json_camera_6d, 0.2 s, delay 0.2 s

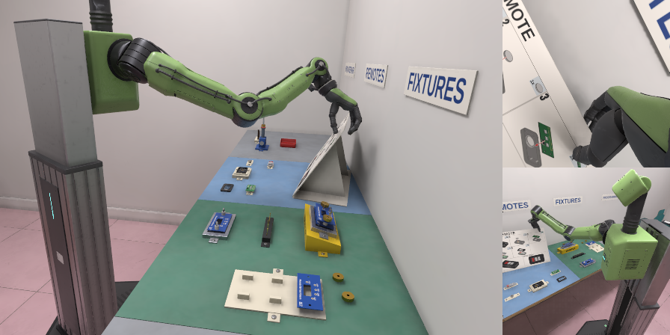R 313 -127 1126, -3 100 -2, 100 3 3, 34, tips 16 21 125, 22 71 126, 4 69 125, -12 67 121. Base. Camera 475, 4 -95 -31
{"arm": {"position": [0.313, -0.127, 1.126], "rotation": [-0.031, 0.020, 0.999, 0.999, 0.033, 0.030], "gripper": 0.034, "thumb": [0.016, 0.021, 0.125], "index": [0.022, 0.071, 0.126], "middle": [0.004, 0.069, 0.125], "ring": [-0.012, 0.067, 0.121]}, "base": [0.000, 0.000, 0.000]}

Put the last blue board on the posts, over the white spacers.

{"arm": {"position": [0.315, -0.131, 1.124], "rotation": [-0.034, 0.016, 0.999, 0.999, 0.031, 0.034], "gripper": 0.032, "thumb": [0.015, 0.023, 0.125], "index": [0.021, 0.070, 0.126], "middle": [0.004, 0.070, 0.125], "ring": [-0.012, 0.070, 0.122]}, "base": [0.000, 0.000, 0.000]}
